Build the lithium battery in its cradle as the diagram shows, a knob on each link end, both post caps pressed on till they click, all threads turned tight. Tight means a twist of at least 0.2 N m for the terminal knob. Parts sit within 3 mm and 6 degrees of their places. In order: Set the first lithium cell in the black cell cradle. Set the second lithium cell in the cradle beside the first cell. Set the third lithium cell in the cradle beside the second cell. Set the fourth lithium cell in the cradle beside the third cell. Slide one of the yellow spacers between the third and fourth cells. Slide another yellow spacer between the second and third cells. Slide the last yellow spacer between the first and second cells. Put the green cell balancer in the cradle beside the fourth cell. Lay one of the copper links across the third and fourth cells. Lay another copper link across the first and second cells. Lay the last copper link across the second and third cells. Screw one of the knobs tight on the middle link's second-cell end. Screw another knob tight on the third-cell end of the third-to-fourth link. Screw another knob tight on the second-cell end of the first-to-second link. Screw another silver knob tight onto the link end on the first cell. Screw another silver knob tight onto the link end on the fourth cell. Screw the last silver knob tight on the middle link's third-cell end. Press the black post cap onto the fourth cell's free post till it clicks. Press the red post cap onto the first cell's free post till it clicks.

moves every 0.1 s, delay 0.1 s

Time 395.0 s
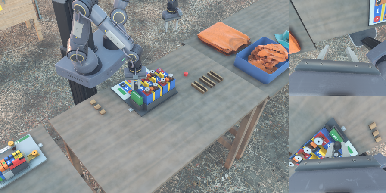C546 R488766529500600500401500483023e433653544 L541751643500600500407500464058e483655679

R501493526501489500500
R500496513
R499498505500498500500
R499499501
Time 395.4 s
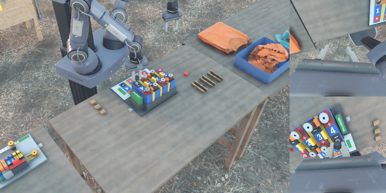C546 R489763541500600500406500467023e430652547 L541751643500600500407500464058e483655679

hold
hold
hold
R499500499
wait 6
R498505500
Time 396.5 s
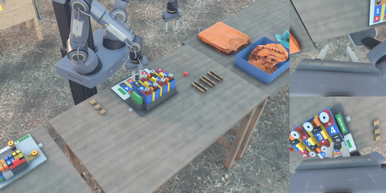C546 R489763541500600500406500466023e431652547 L541751643500600500407500464058e483655679

R498511501
R498512501
R498509500
R498507500
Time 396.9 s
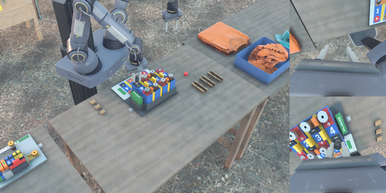C546 R489767541500600500406500466023e433652547 L541751643500600500407500464058e483655679

R498507500
R499507500
R499506500
R499504500
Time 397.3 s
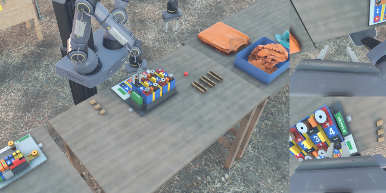C546 R488770541500600500406500466023e435653547 L541751643500600500407500464058e483655679

hold
hold
R499504500
R499508500
R499512500
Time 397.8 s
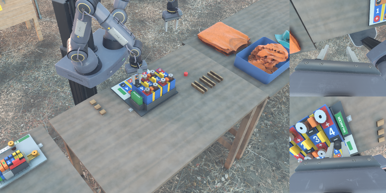C546 R488770541500600500406500466023e436654547 L541751643500600500407500464058e483655679

R498514500
R498514500
hold
hold
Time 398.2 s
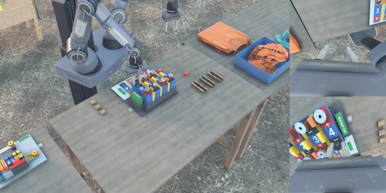C546 R489771541500600500406500466023e437654547 L541751643500600500407500464058e483655679

hold
R498507500
R498503500
R498500500
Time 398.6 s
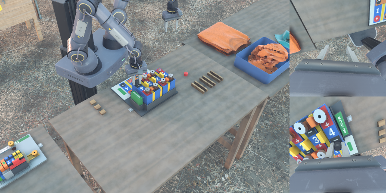C546 R489772541500600500406500466023e438654547 L541751643500600500407500464058e483655679

R498497500
hold
hold
hold
R499496500
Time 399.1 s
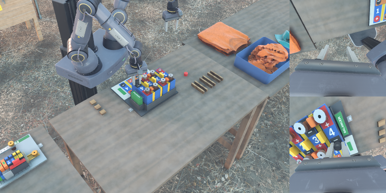C546 R489772541500600500406500466023e437654547 L542751643500600500407500464058e483655679

hold
R499496500500501500510
hold
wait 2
R498498500
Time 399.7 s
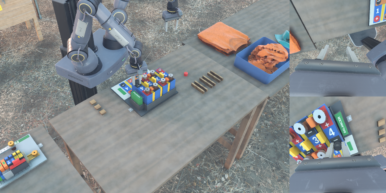C546 R489771541500600500406500467031e437654547 L541751643500600500407500464058e483655679

hold
hold
hold
hold
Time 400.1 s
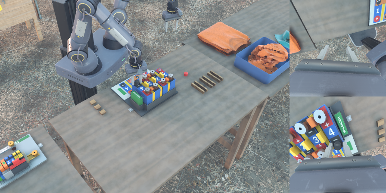C546 R488771541500600500406500467033e437654547 L541751643500600500407500464058e483655679

R499489500 L503506492
R498477499 L508514482500501500496
R495465493 L513522471500502500500
R490461485500500500505 L516527464500502499494e547521494
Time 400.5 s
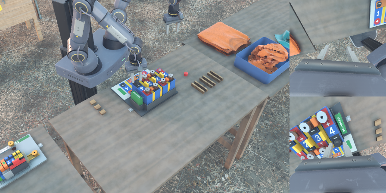C546 R488765541500600500406500467033e433652547 L544755638500600500406500465058e488656679

R481469472 L518531459500502499500e551526488
R474485462500500500509 L519531459499502500495
R470494456 L519532458499503500500
R470496455500500500513 L519531459500503499497
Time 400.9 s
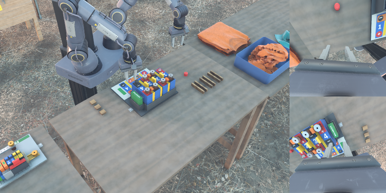C546 R480754528500600500406500467038e419650543 L552768621499600500405499468049e508666674

R470497454 L519532459500502499500
R470497455500500500503 L519531460500502499497
R469497454 L519531460
R470497455499500501504 L518529463499502499500
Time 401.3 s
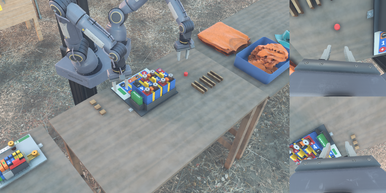C546 R468753509500600501406501467049e410651539 L560782604500600500404500471043e524679661

R470497455 L514523470499502499500
R471497457500500500504 L509516480
R470496457500500500500 L505510490500501500500
R471497458 L502506497
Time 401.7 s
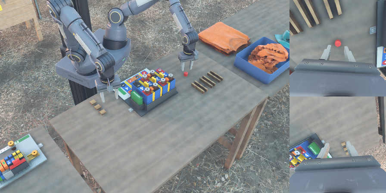C546 R454752487500600501406501467057e408652536 L566792592500600500404500473043e532690648

R478498467
R484498477 L499500501
R492498489
hold
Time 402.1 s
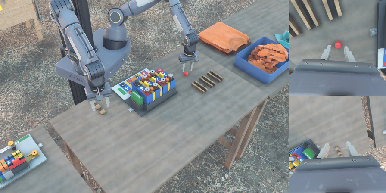C546 R447751477500600501406500467057e410653534 L566792592500600500404500474043e532691648

hold
hold
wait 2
R500499502
hold
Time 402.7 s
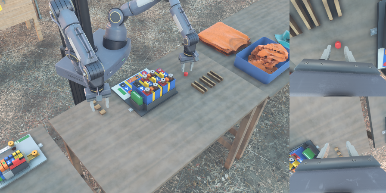C546 R447751477500600500406500467057e410653533 L566792592500600500404500474043e532691648

hold
hold
L499509501
L498518502
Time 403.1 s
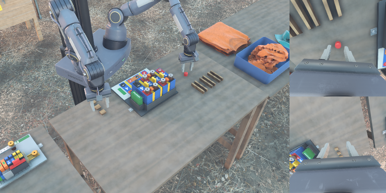C546 R447751477500600500406500467057e410653534 L566792592500600500404500474043e532691648

L498522502
L499519501
L499512500
hold
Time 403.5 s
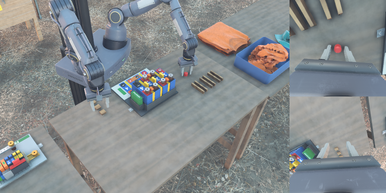C546 R447751477500600500406500467057e410653534 L566801592500600500404500474043e534695647

hold
L499499501500500500460
L500499501500500500460
L500499501500500500460
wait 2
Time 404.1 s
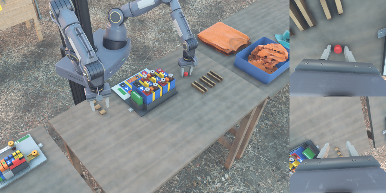C546 R447751477500600500406500467057e410653534 L566801592500600500404500474038e534696646

L499500501500500499470
hold
hold
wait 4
L498488500
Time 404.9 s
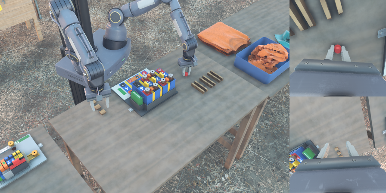C546 R447751477500600500406500467057e410653534 L566801592501600500404501474023e534695646

L495476498e495489506
L484465492
L472462487
L463461481
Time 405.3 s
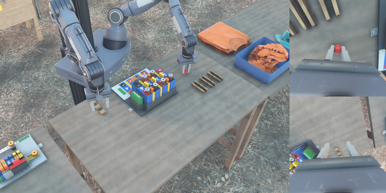C546 R447751477500600500406500467057e410653534 L561791590501600500404501474023e530687648

L459463478
L459466479500500501500
L459465479
L460466479
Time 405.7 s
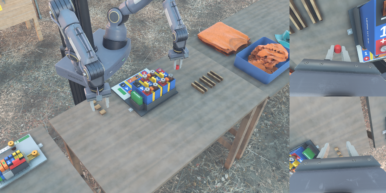C546 R447751477500600500406500467057e410653534 L547778582501600500404501474023e524679646

L459466479
L459467479
L462472481
L472488486
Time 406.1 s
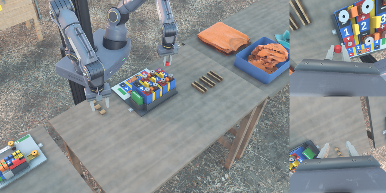C546 R447751477500600500406500467057e410653534 L530764573501600500404501474023e516671642

L483505492e502503492
L493509497
L498504500
hold
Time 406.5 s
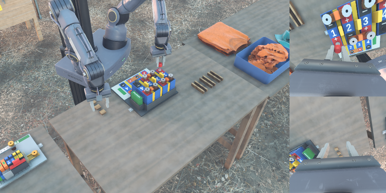C546 R447751477500600500406500467057e410653533 L522763568500600500404500474023e515670639

hold
hold
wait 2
L500505501
L500511501
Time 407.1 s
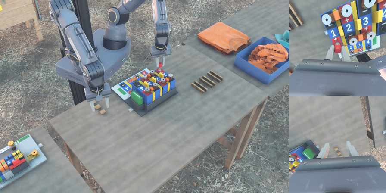C546 R447751477500600500406500467057e410653534 L522763568500600500404500474023e515670639

L500512501
L500509502
L500507502
L500506501
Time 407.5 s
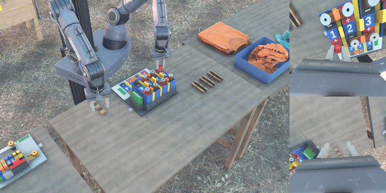C546 R447751477500600500406500467057e410653534 L522767569500600500404500474023e516672638

L499506501
L499506501
L499504501
hold
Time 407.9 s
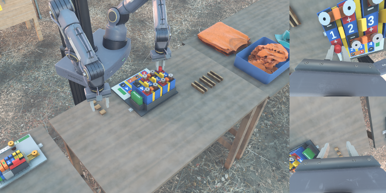C546 R447751477500600500406500467057e410653534 L522770569500600500404500474023e517673637

hold
L500505501
L500509501
L500512501
L500515501
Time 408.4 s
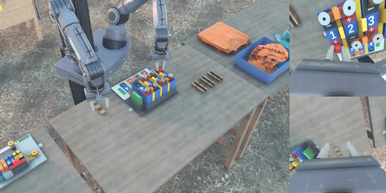C546 R447751477500600500406500467057e410653533 L522770569500600500404500474023e517673636

L500514501
L500512501500500500500
hold
hold
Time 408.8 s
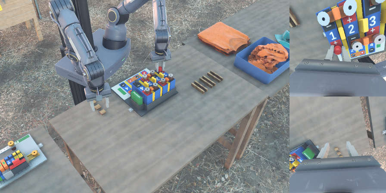C546 R447751477500600500406500467057e411653533 L522772568500600500404500473024e517673636

L500506502
L500503502
L500500502
L499498502
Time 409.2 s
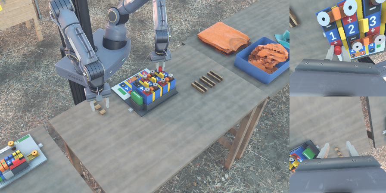C546 R447751477500600500406500467057e410653533 L522772568500600500404500473023e517673636

hold
hold
L499498502500500500510
hold
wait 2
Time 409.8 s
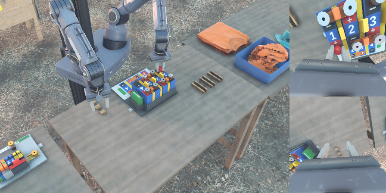C546 R447751477500600500406500467057e410653534 L522772568501600500404501473023e517673636

hold
L500499501
hold
hold
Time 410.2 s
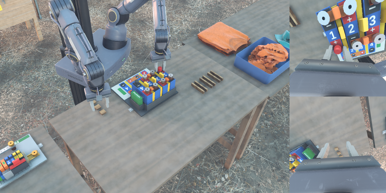C546 R447751477500600500406500467057e410653534 L522772569501600500404500473033e517673636

hold
L499488501
L500476502
L501462507
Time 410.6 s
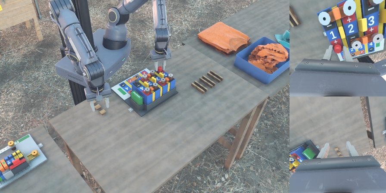C546 R447751477500600500406500467057e410653534 L522768569501600500404501473033e516672637

L503457515500499500505
L507464530
L510479544500498501509
L513490552e487489542
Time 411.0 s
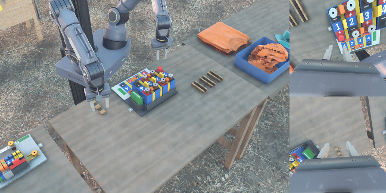C546 R447751477500600501406500467057e410653533 L525753580500600500404500472033e509664651

L513496554500498500512e485491540
L513499555500498500500
L513499555500498500504
L513498553501498500500
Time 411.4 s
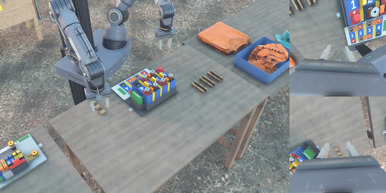C546 R447751477500600501406500467057e410653533 L530752599500600499405500469049e503661664

L513498553501498500504
L513499555500498500500
L513499554500498500503
L513499552500498500500
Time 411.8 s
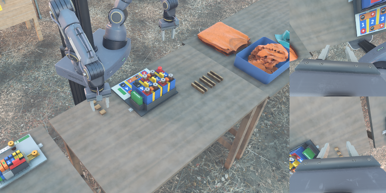C546 R447751477500600500406500467057e410653533 L536752622500600499406500467056e492657674

L512498549501498500500
L509499541501498500500
L506499529
L503499515
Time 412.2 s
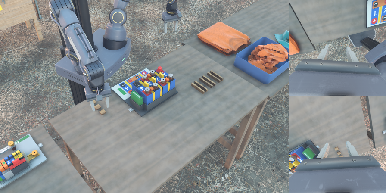C546 R447751477500600500406500467057e410653533 L541751640500600500407500464056e484655678

L501499506500500500503
hold
hold
hold
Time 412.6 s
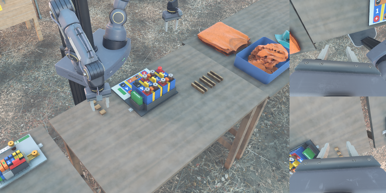C546 R447751477500600500406500467057e410653533 L541751643500600500407500464056e483654679

hold
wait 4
L499500499
hold
hold
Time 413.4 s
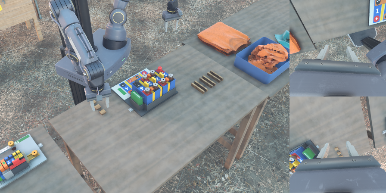C546 R447751477500600500406500467057e410653533 L541751643500600500407500464059e483654679

L499499501
hold
hold
hold
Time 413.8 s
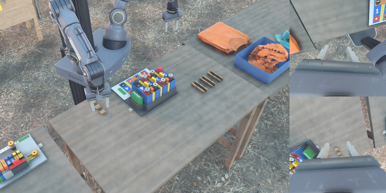C546 R447751477500600500406500467057e410653533 L541751642500600500407500464059e483654679

hold
hold
hold
hold
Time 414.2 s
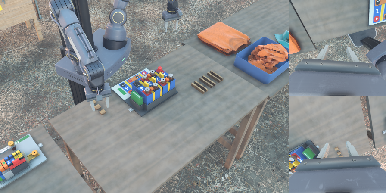C546 R447751477500600500406500467057e410653533 L541751642500600500407500464059e483654679

done
